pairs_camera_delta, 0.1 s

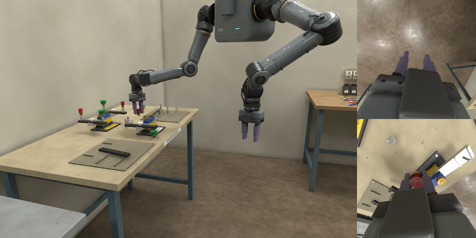R -259 -47 1720, 3 96 28, 83 -18 53, 32. L 312 79 1157, 2 96 28, -77 -16 62, 41. Base. Camera 544, -3 -96 -28

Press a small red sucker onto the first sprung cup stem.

R: position x=-15 y=-7 z=-47 rotation rx=-0.2 ry=+0.0 rz=-0.1 grip=-12 | L: position x=+0 y=+0 z=+0 | base forward=+0 left=+0 turn_left=+0.0
